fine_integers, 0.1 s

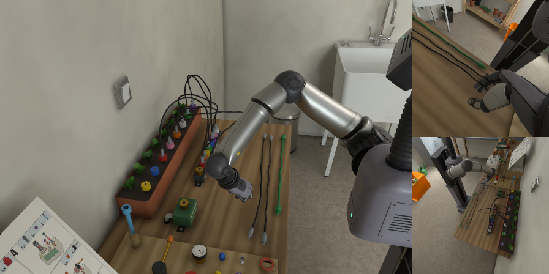R 434 -98 101, 30 -39 -87, -95 -7 -30, 21, tips 12 22 104, 19 56 105, 6 56 105, -8 34 56. Base. Camera 327 625 808, 22 -80 -56, -97 -23 -5
43418,-9771,10133,21132,-20956,7818,2128,1244,2246,10446,1950,5634,10548,553,5633,10510,-833,3363,5562,0,0,0

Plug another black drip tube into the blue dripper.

41302,-5578,8703,20563,-23081,3792,2089,1242,2232,10442,1946,5629,10549,519,5696,10516,-833,3361,5499,6,-3,-2
